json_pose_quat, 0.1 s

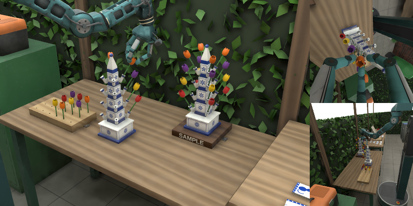R 525 -170 352, -37 30 -88, -64 60 47, 31, tips 0 -24 152, 20 12 152, -20 12 152. Base. Camera -505 -1069 836, 71 54 -45, 60 -80 -1
{"arm": {"position": [0.525, -0.170, 0.352], "rotation": [0.110, 0.390, -0.888, -0.218], "gripper": 0.031, "thumb": [0.000, -0.024, 0.152], "index": [0.020, 0.012, 0.152], "middle": [-0.020, 0.012, 0.152]}, "base": [0.000, 0.000, 0.000]}

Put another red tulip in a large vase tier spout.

{"arm": {"gripper": 0.033, "index": [0.022, 0.013, 0.152], "middle": [-0.021, 0.012, 0.152]}}
